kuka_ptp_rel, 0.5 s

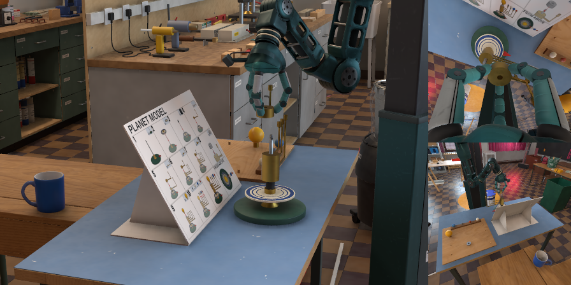R joints -71 3 136 24 -105 156, 138 303 259, 0 -2 -100, 33 -94 2, 36, tips 0 -26 152, 23 13 152, -23 13 152. Torso joints 820. Base. Camera -968 1609 647, 67 -69 -27, -71 -70 0

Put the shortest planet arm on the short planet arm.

PTP_REL {A1 -8.56, A2 -1.21, A3 -5.04, A4 -5.77, A5 7.74, A6 3.35}
GRIP(21.4)
